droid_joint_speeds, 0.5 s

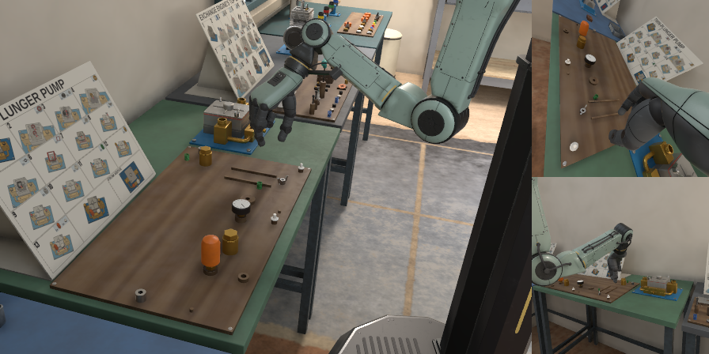R joints 37 0 114 34 -98 -59, 467 -139 895, 0 -1 -100, 85 53 0, 22, tips 19 27 148, 20 85 150, 8 53 89, -13 48 80. Torso joints 710. Base. Camera 496 1088 1458, -2 -88 -48, -100 -1 6

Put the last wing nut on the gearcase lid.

[-0.20, -0.28, 0.09, -0.02, 0.19, -0.06, 0.81, 0.000, 0.000, 0.000, 0.000, 0.000, 0.000, 0.000, 0.000, 0.000, 0.000, 0.000, 0.000, 0.000, 0.000, 0.000, 0.000]
